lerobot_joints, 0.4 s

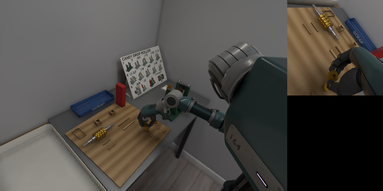R joints -40 -3 48 125 39 -59 -20, 192 -405 83, 0 1 -100, 92 -38 -1, 17, tips 15 30 124, 24 63 125, 6 63 125, -10 43 56, -22 42 51. Torso joints 846. Base. Camera 351 146 703, -18 -78 -60, -98 14 11
{"j1.pos": -40.1, "j2.pos": -2.5, "j3.pos": 48.2, "j4.pos": 124.7, "j5.pos": 39.2, "j6.pos": -58.6, "j7.pos": -20.1, "grip.pos": 18, "thumb_x.pos": 15.1, "thumb_y.pos": 30.3, "thumb_z.pos": 123.9, "index_x.pos": 24.3, "index_y.pos": 62.7, "index_z.pos": 125.4, "middle_x.pos": 6.3, "middle_y.pos": 62.6, "middle_z.pos": 125.3, "ring_x.pos": -9.8, "ring_y.pos": 42.9, "ring_z.pos": 56.0, "little_x.pos": -21.8, "little_y.pos": 41.6, "little_z.pos": 50.7, "t1.pos": 845.9, "forward.pos": 0.0, "left.pos": 0.0, "turn_left.pos": 0.0}

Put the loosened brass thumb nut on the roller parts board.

{"j1.pos": -42.8, "j2.pos": 1.7, "j3.pos": 37.5, "j4.pos": 116.9, "j5.pos": 33.4, "j6.pos": -46.0, "j7.pos": -12.5, "grip.pos": 2, "thumb_x.pos": 16.2, "thumb_y.pos": 42.2, "thumb_z.pos": 120.8, "index_x.pos": 22.4, "index_y.pos": 55.6, "index_z.pos": 123.4, "middle_x.pos": 6.2, "middle_y.pos": 56.2, "middle_z.pos": 122.9, "ring_x.pos": -9.9, "ring_y.pos": 42.2, "ring_z.pos": 56.3, "little_x.pos": -21.4, "little_y.pos": 41.6, "little_z.pos": 50.7, "t1.pos": 845.7, "forward.pos": 0.0, "left.pos": 0.0, "turn_left.pos": 0.0}
